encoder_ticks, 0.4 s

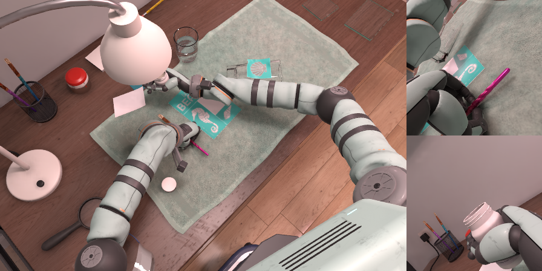R joints 52 51 -49 78 -136 -14 -68, 678 -154 873, 27 96 -5, 96 -27 6, 0, tips 14 45 98, 17 51 103, 4 32 99. L joints 87 13 -76 61 105 -53 -12, 523 -155 762, 0 0 -100, -9 100 0, 0, tips 15 -31 91, 16 -45 92, 6 -36 62. Torso joints 168. Camera 236 84 1658, 28 -29 -92, -71 -71 0
2639,2624,1493,2939,499,1889,1270,0,14,45,98,17,51,103,4,32,99,3037,2194,1183,2747,3245,1444,1915,0,15,-31,91,16,-45,92,6,-36,62,168

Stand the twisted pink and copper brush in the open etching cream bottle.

2639,2624,1494,2940,499,1890,1270,0,15,70,82,17,41,99,6,19,90,3038,2196,1184,2749,3246,1442,1917,5,15,-26,90,15,-53,91,6,-36,63,168
